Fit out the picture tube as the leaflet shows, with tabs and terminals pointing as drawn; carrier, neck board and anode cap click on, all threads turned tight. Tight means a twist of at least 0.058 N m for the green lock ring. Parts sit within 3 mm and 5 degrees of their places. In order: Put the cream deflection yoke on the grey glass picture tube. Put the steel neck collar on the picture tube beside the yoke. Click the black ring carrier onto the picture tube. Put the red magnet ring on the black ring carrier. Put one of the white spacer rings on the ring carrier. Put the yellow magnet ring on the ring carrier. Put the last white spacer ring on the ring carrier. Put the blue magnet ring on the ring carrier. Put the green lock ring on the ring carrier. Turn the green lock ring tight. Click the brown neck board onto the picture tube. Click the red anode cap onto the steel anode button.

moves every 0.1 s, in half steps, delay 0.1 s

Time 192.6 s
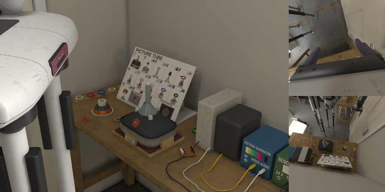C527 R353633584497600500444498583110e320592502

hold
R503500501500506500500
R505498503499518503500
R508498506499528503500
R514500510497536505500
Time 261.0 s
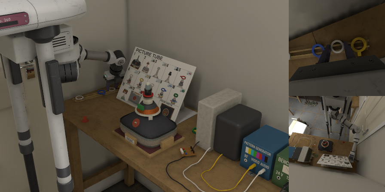C527 R452714709477591534583500556041e399633634

hold
R500472500
R500442500500502500500
R501410497
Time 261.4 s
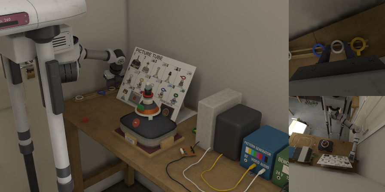C527 R452707709477591534583500555041e398631634

R504398492500504500500
R507388487500504500500
R509388481500504500500
R511390474500504500500
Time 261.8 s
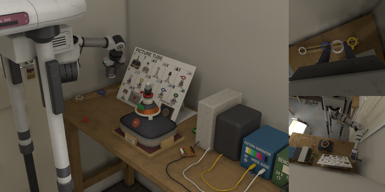C527 R453688707478591535584500553041e394619633

R513392467498504501500
R518396459498506501500
R522400449500506500500
R525408440500506500500
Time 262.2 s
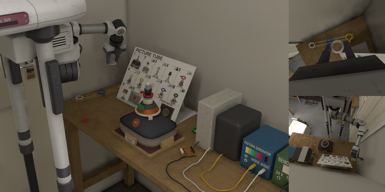C527 R457666698480591536586500550041e391608631

R528414435500506500500
R532422427498506501500
R534428420498506501500
R538436413500506500500
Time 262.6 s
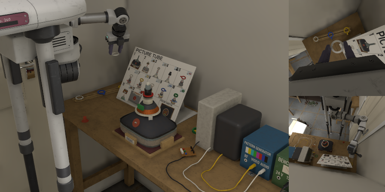C527 R464648682481591537589500546041e390598629

R538444408500506500500
R542452405498508501500e512476498
R543458403497508499500
R544466400499506498500
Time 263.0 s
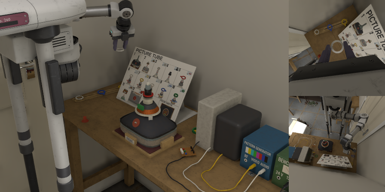C527 R471640665483591537591500542041e392592628

R544470398500506500500
R546476398498506501500
R545480396498508501500
R545486396499508498500
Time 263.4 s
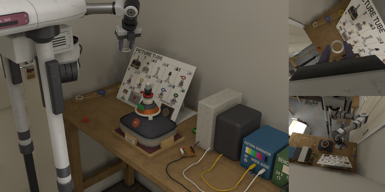C527 R480634645485591538593500537041e399587629

R545490396500508500500
R545496396498506501500
R547500395498508501500e572484509
R547504395499508498500e578486507
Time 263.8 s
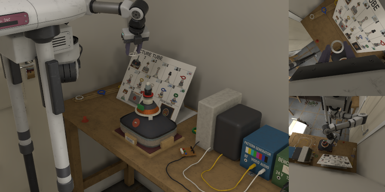C527 R490633621487591539595500532041e411582630

R544510394499508498500e585486503
R543518396500508500500
R544526398498510501500
R542538405498510501500
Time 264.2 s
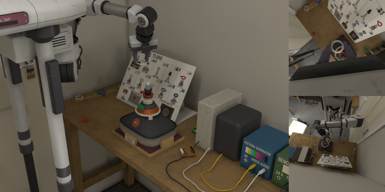C527 R498636603489591540596499527041e429579630

R536550415497510499500
R524552444499510498500
R514546471499508498500
R505528490
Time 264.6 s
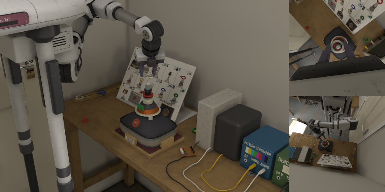C527 R503646590492591540598499520041e442580628

hold
hold
hold
R498520501
R497540503e507524508
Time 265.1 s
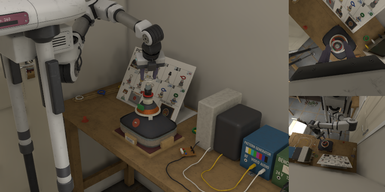C527 R503648590493591540598499520041e443581629

R498548501
R500542500
R500530500
R500524500
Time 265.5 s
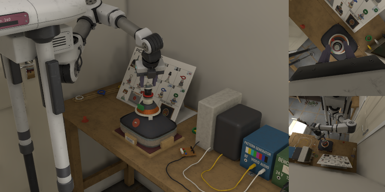C527 R503657590493591540598499520041e445585630

R500526500
R500530500
R500526500
R500518500
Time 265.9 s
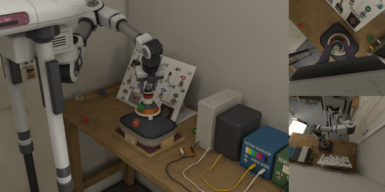C527 R503662590493591540598499520041e447587631

hold
R500504500
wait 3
R500498500500500500514
hold
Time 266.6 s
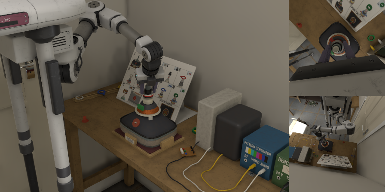C527 R503663590493591540598499520041e447588631

R500500500
hold
hold
hold
